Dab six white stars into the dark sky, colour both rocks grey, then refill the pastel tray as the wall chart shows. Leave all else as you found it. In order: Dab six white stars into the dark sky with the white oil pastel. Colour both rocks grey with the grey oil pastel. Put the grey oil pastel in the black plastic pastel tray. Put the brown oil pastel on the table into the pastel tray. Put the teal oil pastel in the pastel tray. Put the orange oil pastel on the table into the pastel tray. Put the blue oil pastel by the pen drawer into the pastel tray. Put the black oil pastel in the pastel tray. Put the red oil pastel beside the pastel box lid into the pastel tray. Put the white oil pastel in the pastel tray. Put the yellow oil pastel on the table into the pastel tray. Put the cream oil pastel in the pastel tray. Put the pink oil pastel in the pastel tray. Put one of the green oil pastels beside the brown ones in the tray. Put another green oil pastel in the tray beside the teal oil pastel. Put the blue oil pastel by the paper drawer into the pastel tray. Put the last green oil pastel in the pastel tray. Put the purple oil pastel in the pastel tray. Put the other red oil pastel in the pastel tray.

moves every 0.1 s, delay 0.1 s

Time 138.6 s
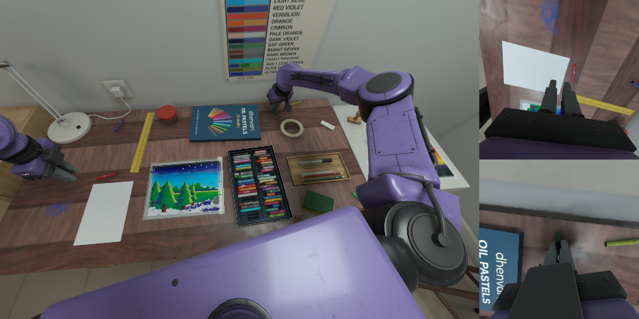C561 R539658408491597524593500537009e577570326 L372627306500600500486500599014e366566223 E483561

hold
R500500500500500500497
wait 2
R500489500
R499476497500499500500
R495460486500495501500
R490451469499489502500e533470484
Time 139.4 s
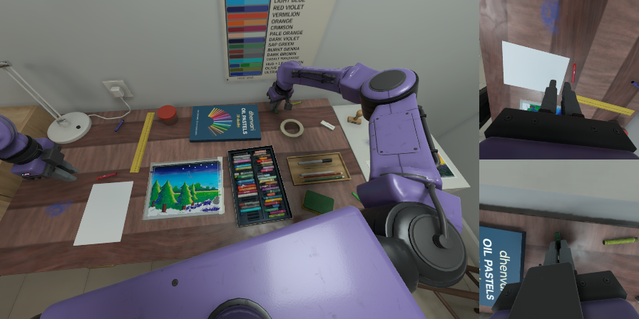C561 R539654407491597524593500537009e578568326 L372627306500600500486500599014e366566222 E483561

R484460448498482504500
R479475430497476504500
R475489418496472505500
R473497413496470505500e538496476
R472499411495469504500e533501478
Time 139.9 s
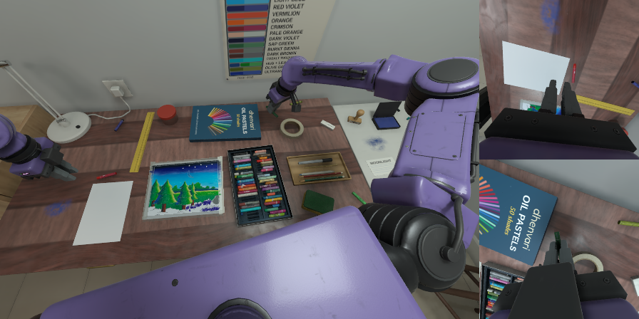C561 R532642385480596518580505560009e593558318 L372626306500600500486500599014e366566223 E483561

R472500411495469504500e529505480
R473499411494469504500e522506484
R474500410494469504500e518505486
R474500410494469503500e511504491
R474500410494469502500e505503496
